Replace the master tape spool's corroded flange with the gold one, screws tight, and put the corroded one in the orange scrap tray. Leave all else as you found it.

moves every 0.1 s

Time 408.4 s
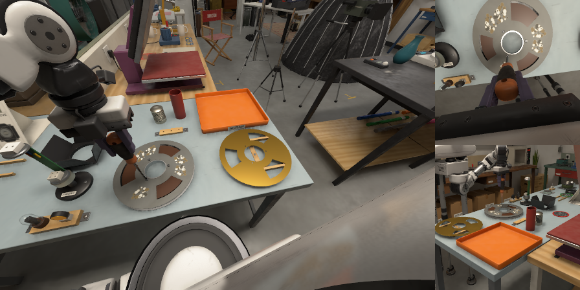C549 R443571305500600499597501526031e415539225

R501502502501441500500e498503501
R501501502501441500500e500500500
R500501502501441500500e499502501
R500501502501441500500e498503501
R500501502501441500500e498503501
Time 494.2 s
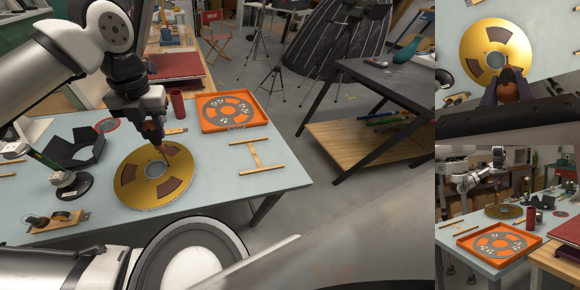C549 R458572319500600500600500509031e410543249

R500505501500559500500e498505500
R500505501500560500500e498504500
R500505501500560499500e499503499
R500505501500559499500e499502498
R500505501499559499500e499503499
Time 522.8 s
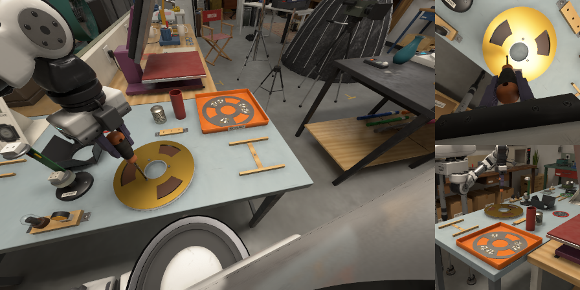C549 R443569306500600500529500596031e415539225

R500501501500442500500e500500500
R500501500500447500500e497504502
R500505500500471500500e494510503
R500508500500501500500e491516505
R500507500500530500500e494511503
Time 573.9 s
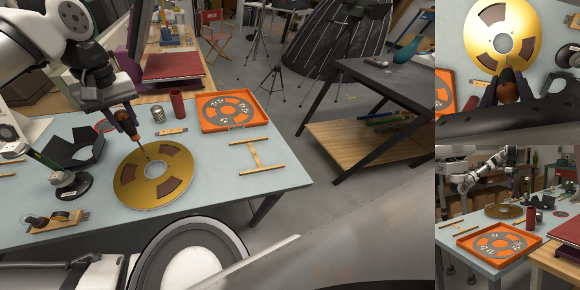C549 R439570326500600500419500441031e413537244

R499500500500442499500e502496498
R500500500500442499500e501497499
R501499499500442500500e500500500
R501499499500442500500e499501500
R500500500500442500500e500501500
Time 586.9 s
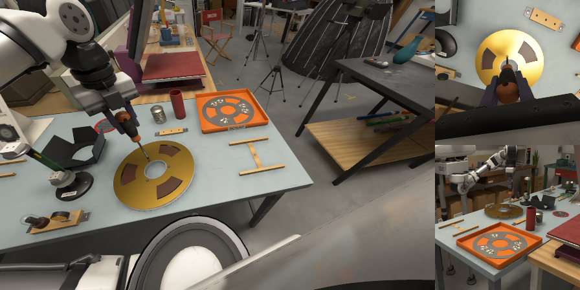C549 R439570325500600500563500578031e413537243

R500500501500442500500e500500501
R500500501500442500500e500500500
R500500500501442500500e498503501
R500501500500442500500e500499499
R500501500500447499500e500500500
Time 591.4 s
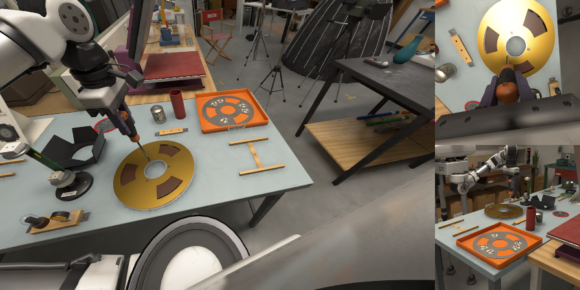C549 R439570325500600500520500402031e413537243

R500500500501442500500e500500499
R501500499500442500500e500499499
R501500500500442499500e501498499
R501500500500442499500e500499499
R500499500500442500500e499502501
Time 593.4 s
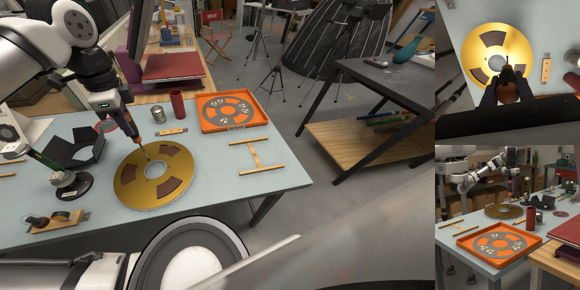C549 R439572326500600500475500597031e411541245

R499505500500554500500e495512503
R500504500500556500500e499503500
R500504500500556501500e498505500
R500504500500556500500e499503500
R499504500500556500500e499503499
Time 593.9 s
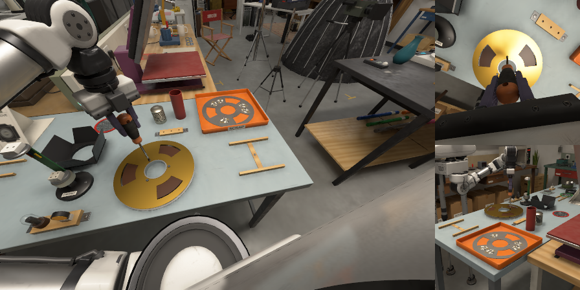C549 R439572326500600500566500575031e410544246

R499504500500556500500e500501498
R499504500500556500500e500501498
R499504500500556500500e500500498
R499504500500556500500e498504500
R499504501500556500500e499502499
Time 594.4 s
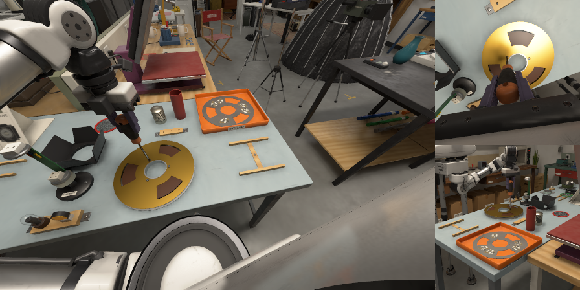C549 R439572325500600500599500488031e410544246

R499504501500556500500e499503501
R500504501500556500500e499502499
R500504501500556500500e500499497
R500504501500556500500e500501498
R499504501500556500500e499503499
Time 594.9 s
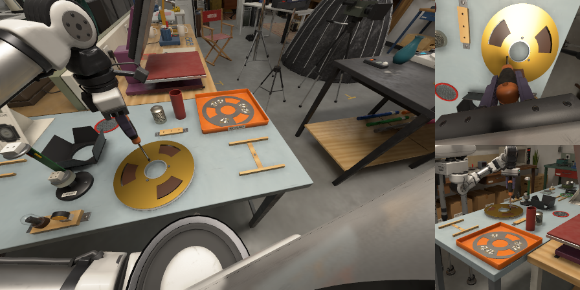C549 R439572325500600500546500411031e410543246

R499504501500556500500e499503500
R500504501500556500500e498505501
R500504501500556500500e499502500
R500505501500557500500e498505501
R500505501500557500500e499502500
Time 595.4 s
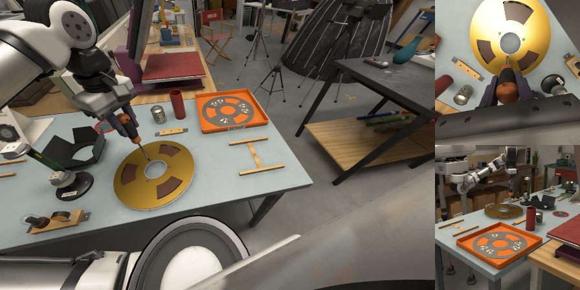C549 R438572326500600500462500408031e410544246

R500505501500557500500e501498498
R500505501499554500500e499503501
R500505501499537500500e497508503
hold
hold
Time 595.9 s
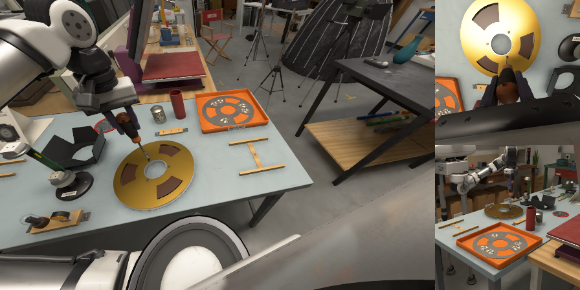C549 R438572326500600500412500452031e410544247

R500505500500503500500
R500505500500505500500
R500505500500516500500e502496496
R500505500500527500500e501498497
R500505500500523500500
hold
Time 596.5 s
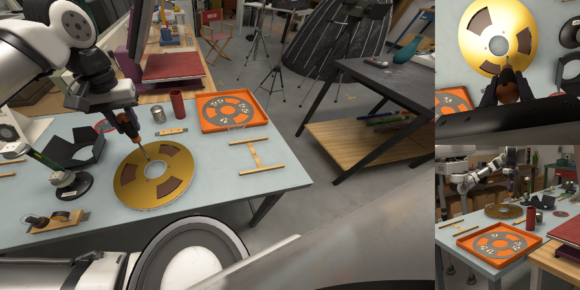C549 R438572326500600500404500473031e410543246

hold
hold
R500498500499497500500
R500493501499489500500
R499489501500481500500
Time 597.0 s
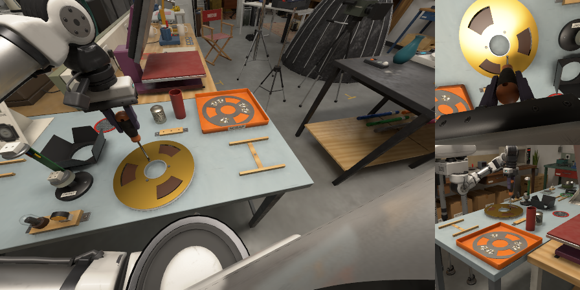C549 R439571326500600500406500465031e411542245

R496489502500474500500
R490493507500462500500
R485497511500451500500e505489503
R482498514501445500500e500499508
R480500515501445500500e500500510
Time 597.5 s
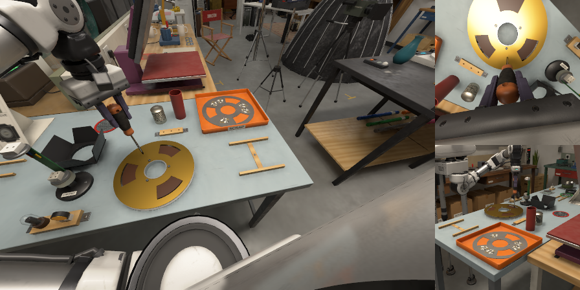C549 R432568331500600500458500409031e413536246

R479501517501445500500e505491508
R478502517501444500500e502496510
R478502517501444500500e502497511
R478504517501445499500e500501513
R479504517500445500500e500501514
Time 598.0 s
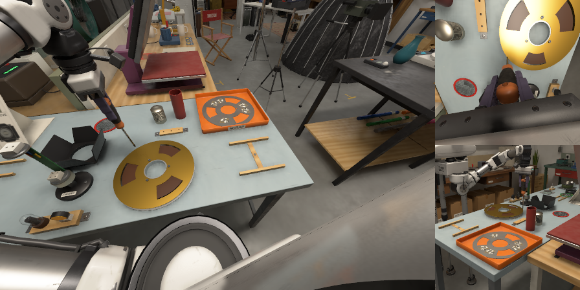C549 R422569338500600500544500410031e414534252

R479505517500445500500e500501514
R479506516500444500500e499504514
R481508515501444500500e500502512
R484513513501445500500e498506510
R488516510500449500500e497508508
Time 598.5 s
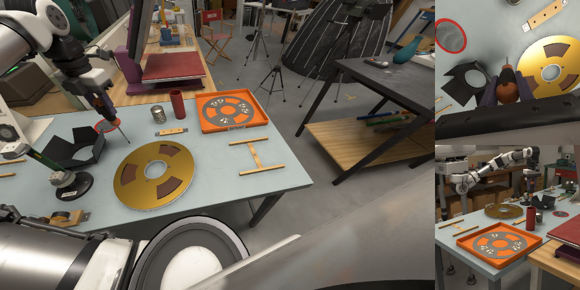C549 R411574347500600500600500496031e414536259

R493512506500467500500e497508504
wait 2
R501499499500500500500
hold
R500500500
R500501500500500500506
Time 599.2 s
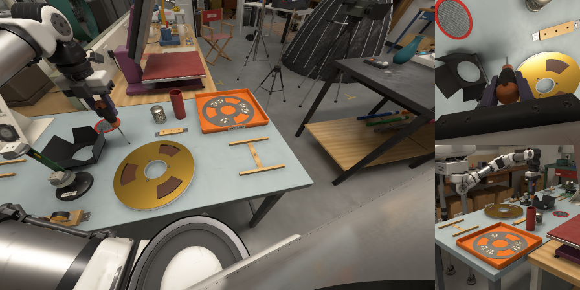C549 R410576348500600500599500516031e413538260

R500503501
R499505502
R498505508501500500500
R497505517
R495508530502500500500
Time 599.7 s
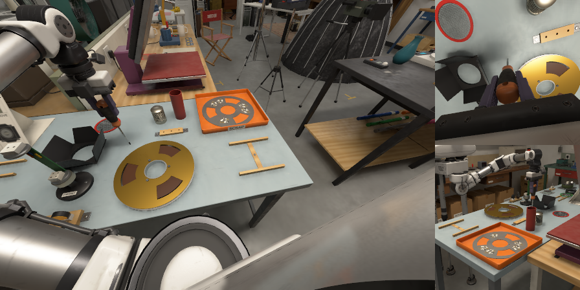C549 R410577351500600500599500516031e413539263

R494512539503500501500
R493517542504500501500
R493521542505500500500
R492526540504500500500
R493530537504500500500
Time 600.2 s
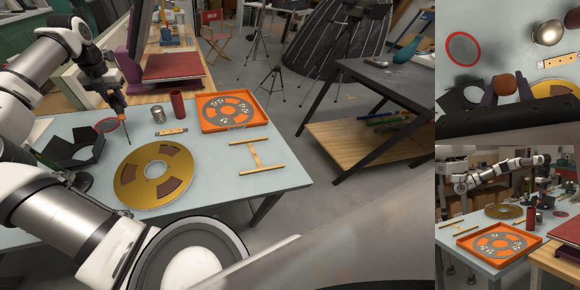C549 R407584371500600504599500516031e416544280

R494532534504500501500
R495533531505500501500
R495536528505500501500
R495538524505500501500
R496539519504500501500
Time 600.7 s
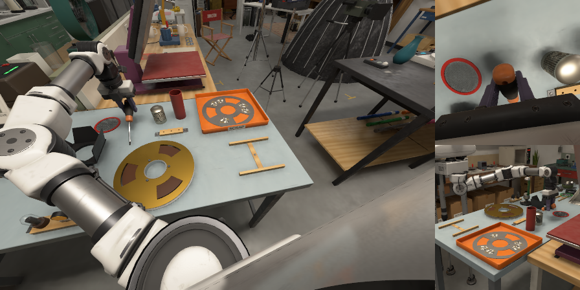C549 R404601385499600510599500516032e418554291

R498537515504500501500
R498529509
R499519505503500501512
R499509502
R500503501501500500500
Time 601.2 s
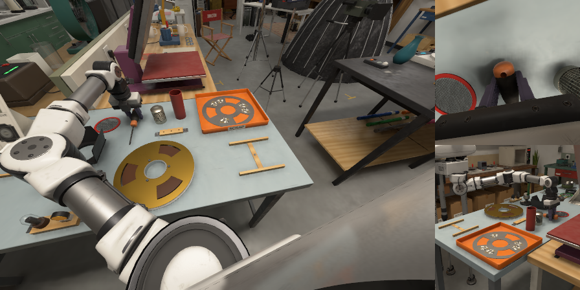C549 R404614389498599513599500516032e417560292

hold
hold
hold
R500493500
R500486500
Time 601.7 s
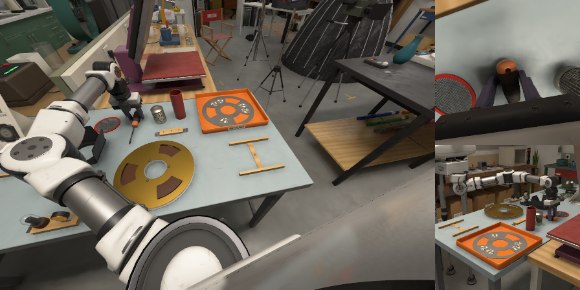C549 R404613390498599514599500516043e417560292

R500478500
R500474500
R500469500
R500463499501500500540
R502455498502500502540
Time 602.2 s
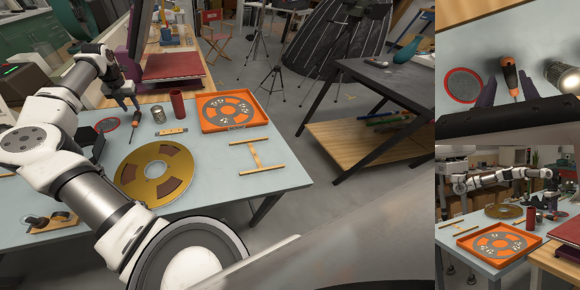C549 R404599389498599514599500516043e419553293

R503449496504499505540
R505446493507499508540
R505448490510500510540e494480474
R505451489511500510540e492488474
R505458491510499509535e493495480
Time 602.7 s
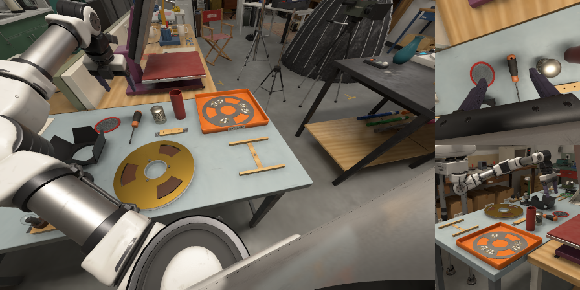C549 R405575386486596525598510517082e418542283

R503474495506499506500e496499489
Re499500497
R499500500
hold
hold
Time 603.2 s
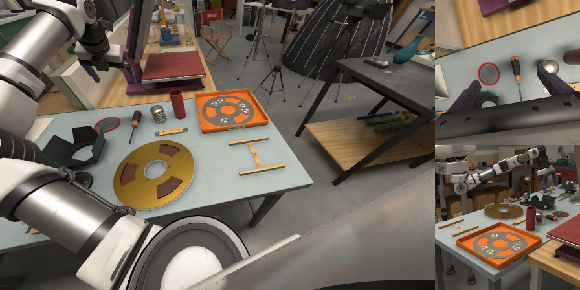C549 R406566384479592532597515519110e417541280

hold
hold
hold
hold
hold
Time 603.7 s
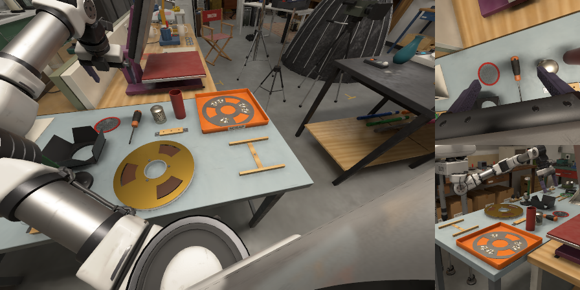C549 R406566384479592532597515519110e417541281

hold
hold
hold
hold
hold
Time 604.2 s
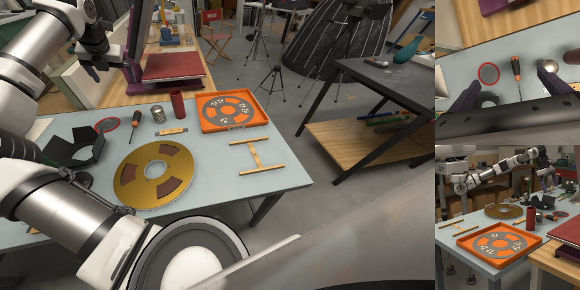C549 R406566384479592532597515519110e417541280

done
